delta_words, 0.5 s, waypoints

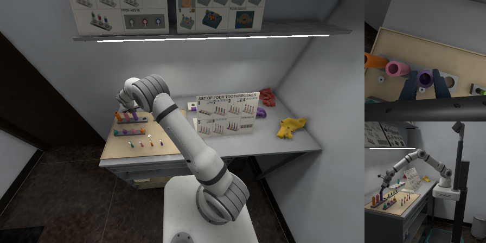R -361 640 622, -18 90 39, 91 0 43, 26. Base. Camera 759, 0 77 63, 100 0 0

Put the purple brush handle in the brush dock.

R right 50 up 40 away 20 cw 7 close 26 B500500500
